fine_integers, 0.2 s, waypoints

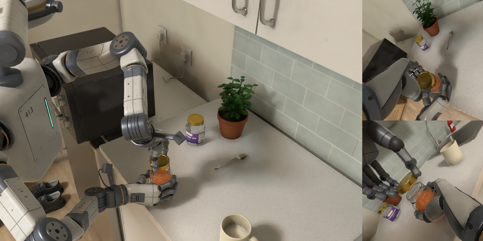R 426 65 70, 30 93 -20, 95 -31 -1, 52, tips 15 14 124, 21 81 125, 4 82 125, -13 86 121, -28 88 109. L 421 40 155, 0 -1 -100, -8 -100 1, 52, tips 16 -15 124, 21 -83 125, 4 -82 125, -12 -76 122, -27 -78 109. Camera 622 -682 857, -15 79 -60, 98 19 0
42575,6457,7012,-16082,-11629,-13010,5225,1452,1419,12380,2071,8084,12484,363,8203,12524,-1273,8621,12147,-2792,8777,10870,42128,3952,15548,31264,-1268,8,5236,1587,-1545,12448,2086,-8323,12545,378,-8240,12498,-1226,-7591,12160,-2728,-7815,10900

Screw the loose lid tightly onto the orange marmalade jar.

42518,6450,7067,-16097,-11650,-12999,3738,1605,5724,11089,1986,5581,12085,415,6703,12207,-1223,8051,12122,-2728,8294,10966,42130,4183,15296,31084,-1259,7,3741,1998,-5853,10939,2047,-5261,11901,459,-6884,12209,-1228,-7610,12156,-2722,-7841,10902
